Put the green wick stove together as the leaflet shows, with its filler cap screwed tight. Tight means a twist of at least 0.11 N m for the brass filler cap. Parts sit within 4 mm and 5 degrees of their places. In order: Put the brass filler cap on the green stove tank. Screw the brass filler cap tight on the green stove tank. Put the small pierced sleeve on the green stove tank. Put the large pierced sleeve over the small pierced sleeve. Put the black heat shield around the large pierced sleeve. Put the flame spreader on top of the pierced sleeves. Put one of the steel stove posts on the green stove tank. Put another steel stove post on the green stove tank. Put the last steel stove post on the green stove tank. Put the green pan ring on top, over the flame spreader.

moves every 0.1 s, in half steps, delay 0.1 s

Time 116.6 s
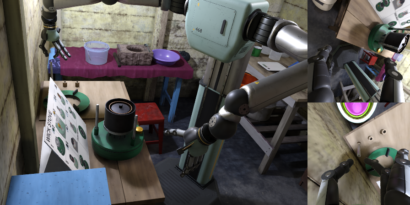C531 R382659602500600500599500485026t500477645i523596635m500521647r477595635e458568600 L545655426465584542446445564126t500576645i523426646m500426647r477426646e634557424

hold
hold
R507496499
R509496498500498500500
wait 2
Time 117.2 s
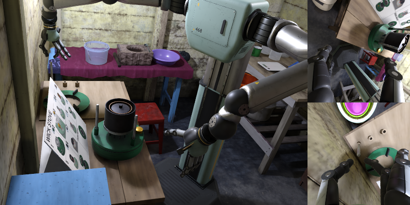C531 R383659602500600500599500486026t500477645i523596635m500521647r477595635e458567601 L545655426465584542446445564126t500576645i523426646m500426647r477426646e633557424

R506500501
R504514499
R504530499500502500500
R504542499
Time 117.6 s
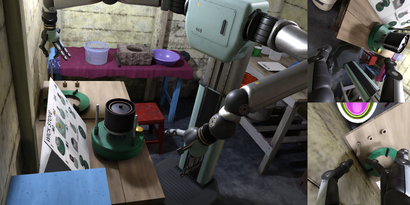C531 R383661602500600500599500486026t500477645i523596635m500521647r477595635e458570599 L545655426465584542446445564126t500576645i523426646m500426647r477426646e633557424

R504544499
R506536501
R504524502
R504510502
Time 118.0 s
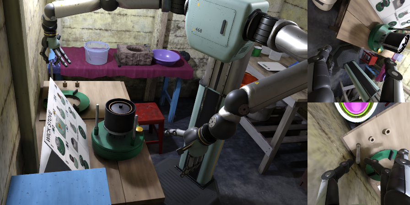C531 R383670602500600500599500485026t500477645i523596635m500521647r477595635e458577597 L545655426465584542446445564126t500576645i523426646m500426647r477426646e633557424

hold
hold
hold
Rt500502500i500507494m500498500r500507494
Rt500505500m500495500
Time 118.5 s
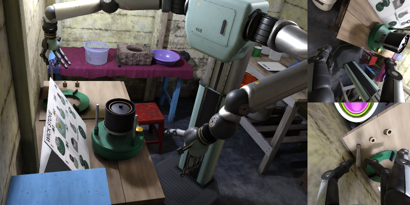C531 R383671602500600500599500485026t500477645i523596635m500521647r477595635e458577597 L545655426465584542446445564126t500576645i523426646m500426647r477426646e633557424

Rm500495500
Rt500505500m500495500
Rt500505500m500495500
Rt500505500m500495500
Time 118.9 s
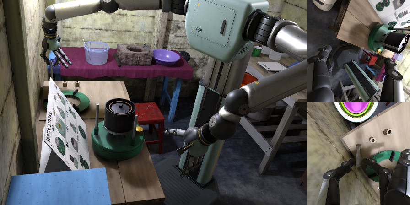C531 R383671602500600500599500485016t500482645i523601631m500516647r477600632e458577597 L545655426465584542446445564126t500576645i523426646m500426647r477426646e633557424

Rt500505500m500495500
Rt500505500m500494500
Rt500502499m500496498
Rt500507497i500499500m500488494r500500499
Rt500511494i500496503m500481490r500497503
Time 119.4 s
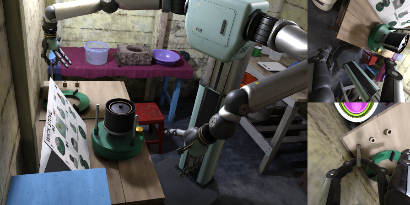C531 R383671602500600500599500485009t500486645i523601631m500512647r477600631e458577597 L545655426465584542446445564126t500576645i523426646m500426647r477426646e633557424

R504498499t500513494i500493505m500480490r500494505
R504494499t500513494i500494505m500480490r500494505
R506480501i500496503r500494505
R506462501r500495504
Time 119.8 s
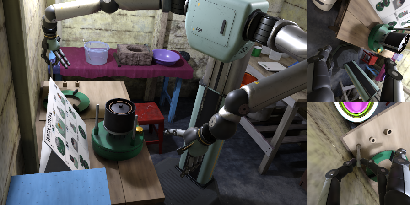C531 R383671602500600500599500485006t500487644i523591639m500511646r477594636e458576597 L545655426465584542446445564126t500576645i523426646m500426647r477426646e633557424

R510442497i500499501
R519432492
R540442479
R556454464502498499500
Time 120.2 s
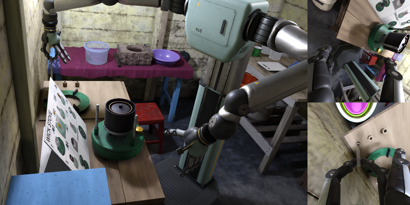C531 R385659600500600500599500485006t500487644i523589640m500511646r477590640e458564608 L545655426465584542446445564126t500576645i523426646m500426647r477426646e633557424

R567458452500496500500r500499501
R581464438500494500500
R595468430500494500500
R600470424499494498500
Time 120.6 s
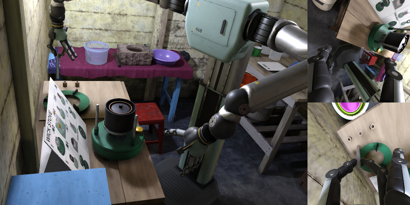C531 R400651589499600500599501488006t500487644i523588640m500511646r477589640e463557625 L545655426465584542446445564126t500576645i523426646m500426647r477426646e633557424

R605474423500494497500
R608478420500492497500
R608482420499492498500e499492496
R609484419499492498500e495478484
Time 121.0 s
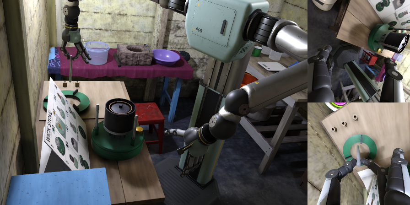C531 R422646573499600500600501493006t500487644i523588640m500511646r477588641e465556629 L545655426465584542446445564126t500576645i523426646m500426647r477426646e633557424

R609486422500492497500e489476470
R609488422499492496500e486480460
R609490419499492496500e484474447
R609490419499492498500e484466434
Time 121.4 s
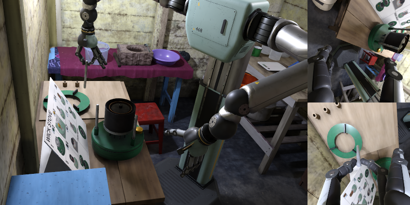C531 R445644556499600500600501499006t500487644i523588640m500511646r477588641e462551622 L545655426465584542446445564126t500576645i523426646m500426647r477426646e633557424

R608492420499492498500e484472421
R609494422500494497500e485476413
R607494423500494497500
R597496429499494498500
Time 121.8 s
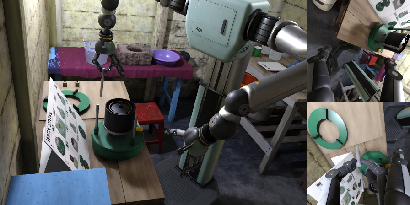C531 R468642539499600501600501504006t500487644i523588640m500511646r477588641e460545604 L545655426465584542446445564126t500576645i523426646m500426647r477426646e633558424

R592500435499494498500
R579502445
R567504452499498498500e505494422
R554504462499498498500
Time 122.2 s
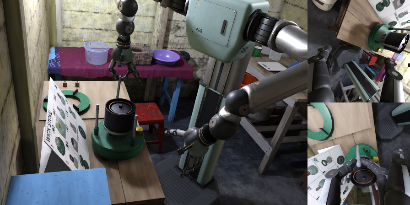C531 R487642525499600500600501507006t500487644i523588640m500511646r477588641e460544585 L545655426465584542446445564126t500576645i523426646m500426647r477426646e633557424

R543506471
R529510482499498498500
R517510489
R508504497
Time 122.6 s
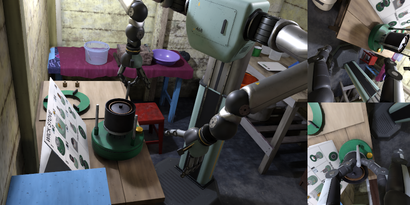C531 R495644519500600500600500509006t500487644i523588640m500511646r477588641e461545577 L545655426465584542446445564126t500576645i523426646m500426647r477426646e633557424

R503500500
hold
hold
hold
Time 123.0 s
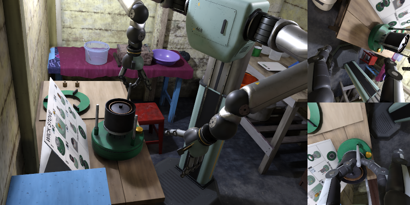C531 R495645518500600500600500509006t500487644i523588640m500511646r477588641e461545577 L545655426465584542446445564126t500576645i523426646m500426647r477426646e633557424

hold
R498498504
R497500505
R497500505
hold
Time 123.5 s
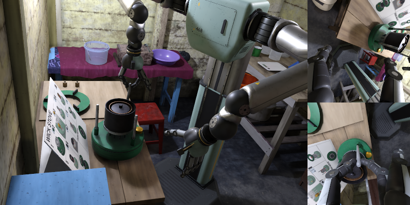C531 R495645519500600500600500509006t500487644i523588640m500511646r477588641e461545577 L545655426465584542446445564126t500576645i523426646m500426647r477426646e633557424

hold
R501508504498500497500
R499516506495500494500
R498516504
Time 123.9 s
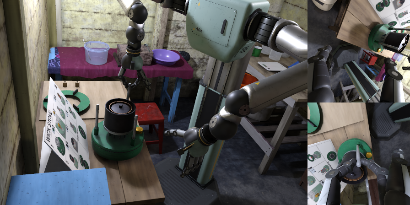C531 R495646519502600499600498509006t500487644i523588640m500511646r477588641e460547580 L545655426465584542446445564126t500576645i523426646m500426647r477426646e633557424

R500514503499500498500
R502514503
R502514503
R501516502
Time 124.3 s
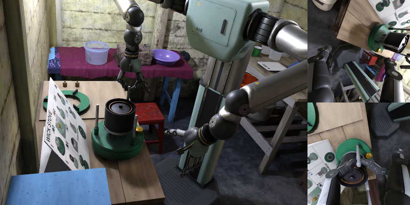C531 R495650519503600498600497509006t500487644i523588640m500511646r477588641e460549579 L545655426465584542446445564126t500576645i523426646m500426647r477426646e633557424

R500522503
R500524503
R501524502
R501522502
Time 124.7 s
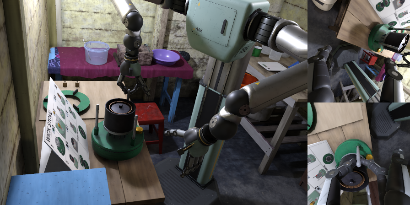C531 R495655519503600498600497509006t500487644i523588640m500511646r477588641e459553578 L545655426465584542446445564126t500576645i523426646m500426647r477426646e633557424

R502520503
hold
R500502503
hold
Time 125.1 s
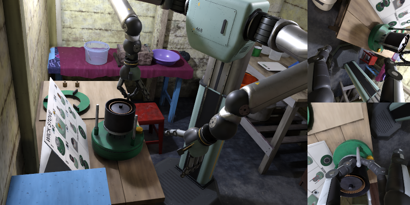C531 R495658519503600498600497509006t500487644i523588640m500511646r477588641e459554578 L545655426465584542446445564126t500576645i523426646m500426647r477426646e633557424

hold
Rt500512495i500500499m500485493
Rt500502501i500498501m500492498r500499500
Rt500479507i500495502m500516505r500495502
Rt500455506i500493503m500536506r500491504
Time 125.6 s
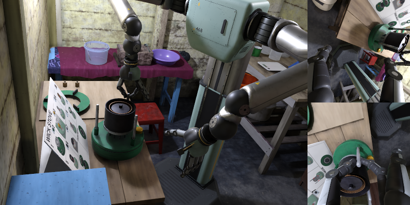C531 R495658519503600498600497509007t500486645i523585643m500511647r477586642e459554578 L545655426465584542446445564126t500576645i523426646m500426647r477426646e633557424

Rt500447502i500491503m500561500r500491503
Rt500458498r500495501
Rt500469493i500497500m500531494r500497500
Ri500500499m500513496r500500499
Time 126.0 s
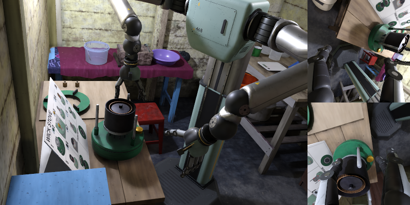C531 R495658519503600498600497509110t500438650i523573648m500566649r477574648e459555578 L545655426465584542446445564126t500576645i523426646m500426647r477426646e633557424

hold
R501496502t500496497i500499499m500500499r500499499
R501482502t500502499i500495500m500495500r500495500e502484499
R498466504t500506500i500492500m500491500r500492500
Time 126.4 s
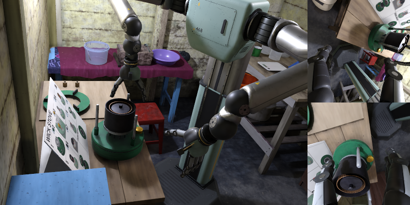C531 R495658519503600498600497509126t500427645i523573647m500572647r477573647e459553578 L545655426465584542446445564126t500576645i523426646m500426647r477426646e633557424

R487452510t500509500i500490500m500490500r500490500
R472452519500498500500t500511499i500489499m500490499r500489499
R440474534500496500500t500509499i500490499m500490499r500490499
R413504548500496500500t500507500i500490500m500490500r500490500
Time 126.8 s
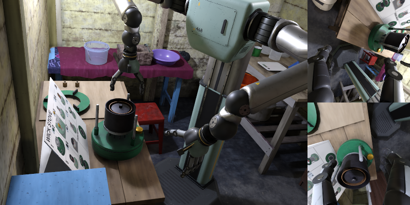C531 R490649521503600498599497510105t500437645i523560647m500560647r477560647e459548587 L545655426465584542446445564126t500576645i523426646m500426647r477426646e633557424

R397528556501496502500t500506500i500490500m500489500r500490500e496514567
R390542561501494502500t500506500i500495500m500495500r500494500e498516565
R393546559501492502500t500507500i500495500m500495500r500495500
R393552559501492504500t500508500i500496500m500497500r500496500
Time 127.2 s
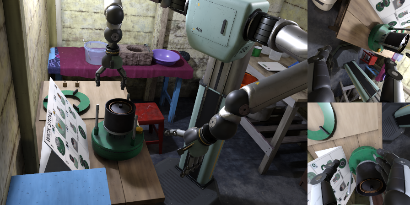C531 R467655533503600499599497514088t500444645i523551647m500550647r477550647e458552601 L545655426465584542446445564126t500576645i523426646m500426647r477426646e633557424

R395556557501492504500t500499500i500498500r500498500
R397556556501492504500t500504500i500495500m500494500r500495500
R398558555500494503500t500500499i500499500m500499500r500499500
R401560555500494503500t500504499
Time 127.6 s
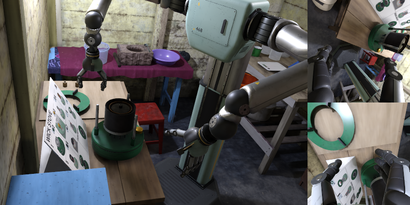C531 R444668545502600500598498520081t500447645i523547647m500546647r477547647e458559607 L545655426465584542446445564126t500576645i523426646m500426647r477426646e633557424

R408560552501494504500t500505500i500498500m500499500r500499500
R416556546501494504500t500503500i500501500m500501500r500501500
R430550537500494503500e498540481
R442544533500496503500i500501500e499542483
